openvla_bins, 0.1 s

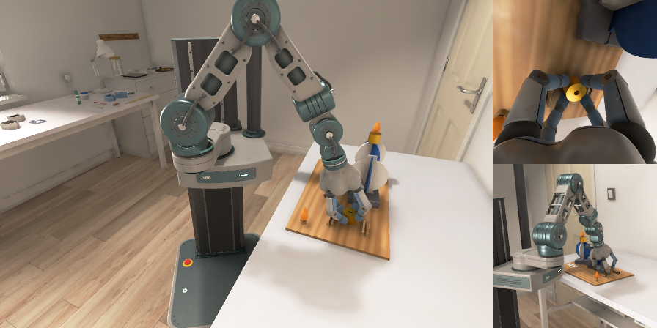R 289 136 723, 37 85 38, 52 15 -84, 34, tips 0 -26 158, 26 0 157, 0 27 158, -27 0 158. Base. Camera 503, -1 -88 -47

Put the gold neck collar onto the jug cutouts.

128 128 128 128 128 128 30 128 128 128 128 128 128 128 128 128 128 128 128 128 128 128
